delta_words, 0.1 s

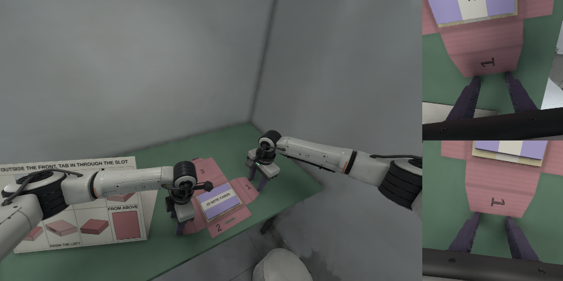R 204 571 371, 1 100 1, -45 0 89, 50. L -129 568 203, -22 97 -11, 45 0 -89, 50. Base. Head 0 40. Camera 583, 0 64 77, 100 0 0

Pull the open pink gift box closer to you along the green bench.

R right 22 down 1 near 24 tipnear 1 tipleft 1 L right 26 down 3 near 21 tipaway 3 tipright 5 open 1 B500500500
